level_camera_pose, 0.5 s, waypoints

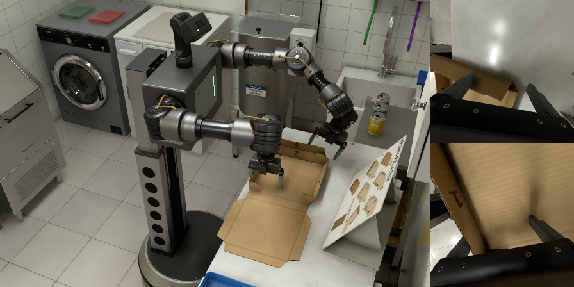R 161 1277 1381, 4 100 -2, 91 -4 -41, 110. L 407 1225 1513, -30 95 12, 87 33 -37, 110. Base. Camera 1290, -2 61 79, 100 3 0
R540819595504600498591496459110 L602806628470595512587533463110 B500500500

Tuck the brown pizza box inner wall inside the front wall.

R540822596499600501592501460110 L594808622471595512588532464109
